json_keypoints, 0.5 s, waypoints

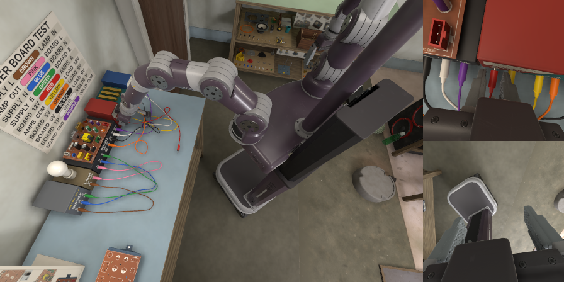R 190 -353 226, 0 0 -100, -35 -94 0, 94. L 500 563 47, 34 35 -87, 71 -70 0, 25. Base. Camera -148 512 872, 35 -27 -90, -56 -83 4
{"right": {"points": [189.8, -352.3, 345.6, 209.4, -299.3, 225.4, 169.7, -406.2, 225.9]}, "left": {"points": [458.9, 520.5, 151.8, 515.9, 547.1, 47.2, 484.0, 578.5, 47.3]}, "base": [0.0, 0.0, 0.000]}

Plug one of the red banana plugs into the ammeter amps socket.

{"right": {"points": [190.2, -352.2, 345.3, 209.2, -298.9, 225.1, 170.5, -406.1, 225.5]}, "left": {"points": [455.7, 517.5, 151.5, 510.7, 546.5, 47.3, 484.7, 572.5, 47.3]}, "base": [-0.2, 0.0, 0.000]}
